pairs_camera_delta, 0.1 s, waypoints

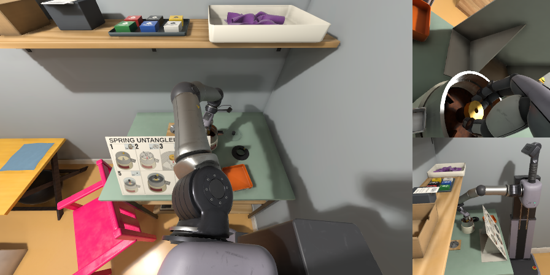R 7 -32 762, 0 62 79, -56 65 -51, 21, tips 13 23 104, 20 57 105, 5 56 104, -8 34 49. Base. Head -86 52. Camera 693, 0 -62 -79

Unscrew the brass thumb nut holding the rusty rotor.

position x=+0 y=+0 z=-1 rotation rx=-0.1 ry=-14.3 rz=-18.4 grip=-14 thumb thumb_x=+0 thumb_y=+8 thumb_z=-2 index index_x=+0 index_y=-2 index_z=-1 middle middle_x=+0 middle_y=-2 middle_z=-1 ring ring_x=+0 ring_y=+1 ring_z=+0 | base forward=+0 left=+0 turn_left=+0.0 | head pan=+0.6 tilt=-0.1
